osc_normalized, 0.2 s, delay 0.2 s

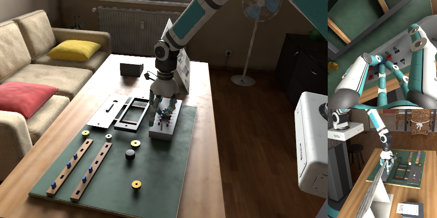R 597 -144 58, 0 0 -100, -97 -22 0, 10, tips 0 -12 146, 90 -29 144, 8 11 146, -9 11 146, -90 -29 145. Base. Camera 300 638 591, 30 -79 -53, -92 -38 5

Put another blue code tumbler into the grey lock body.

[0.000, 0.000, 0.000, 0.000, 0.000, 0.000, 0.73, 0.000, 0.000, 0.000, 0.034, -0.012, -0.029, 0.000, 0.000, 0.000, 0.000, 0.000, 0.000, -0.031, -0.009, -0.025, 0.000, 0.000, 0.000]
